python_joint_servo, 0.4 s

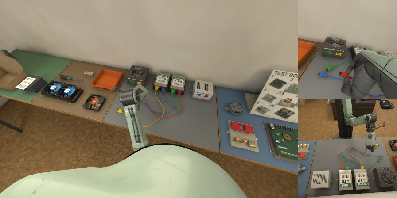R joints -39 9 123 -20 -93 51, 525 304 85, 11 31 -94, 97 -24 4, 2, tips 22 39 128, 25 68 131, 8 54 76, -13 51 68. Torso joints 571. Base. Head 23 54. Camera 97 29 743, 55 23 -81, 39 -92 0
arm.servo_j([-0.688, 0.164, 2.140, -0.354, -1.624, 0.893])
arm.gripper.move(0.002)
arm.move_thumb(0.022, 0.039, 0.128)
arm.move_index(0.025, 0.068, 0.131)
arm.move_middle(0.008, 0.054, 0.076)
arm.move_ring(-0.013, 0.051, 0.068)
torso.move(0.571)
base.move(0.000, 0.000, 0.000)
head.move(0.397, 0.936)

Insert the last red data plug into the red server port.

arm.servo_j([-0.493, 0.114, 2.202, -0.387, -1.638, 0.946])
arm.gripper.move(0.000)
arm.move_thumb(0.024, 0.054, 0.121)
arm.move_index(0.027, 0.053, 0.122)
arm.move_ring(-0.013, 0.052, 0.067)
